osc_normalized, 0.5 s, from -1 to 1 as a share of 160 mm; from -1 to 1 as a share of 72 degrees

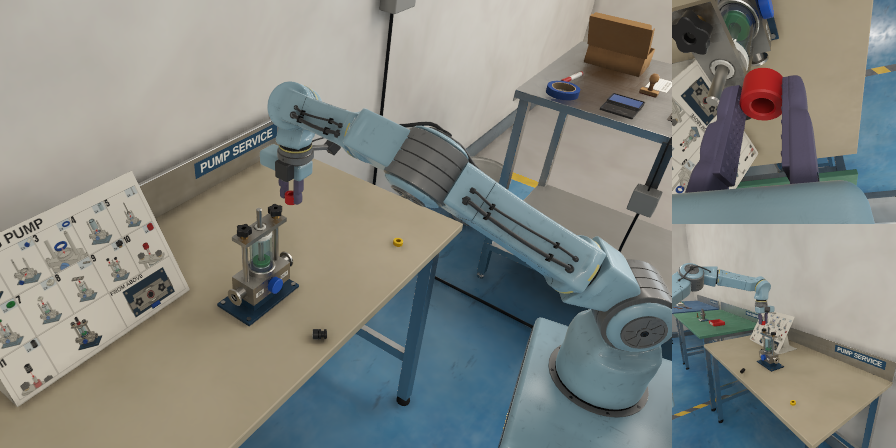R 687 -46 1079, -2 0 -100, -98 21 2, 24. Base. Camera 220 840 1752, 32 -74 -59, -90 -42 5

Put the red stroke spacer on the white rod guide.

[0.352, 0.108, -0.026, 0.000, 0.000, 0.000, 0.56, 0.000, 0.000, 0.000]
